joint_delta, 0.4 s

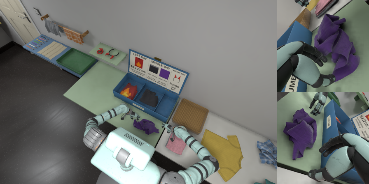R joints 55 46 -82 92 89 -29 -12, 437 -78 123, 3 8 -100, 35 93 9, 43, tips 12 11 104, 18 68 106, 3 67 106. L joints 16 40 -31 87 89 -63 -35, 410 216 60, 1 -3 -100, -42 91 -3, 31, tips 13 -18 104, 18 -61 105, 3 -62 105. Torso joints 402. Base. Camera -79 -102 1385, 48 28 -83, 51 -86 1

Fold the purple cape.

R500500500500500500500501t501500501i500500500m500500500 L504469485450476520472501t500501500i500499500m500500500 B500500500
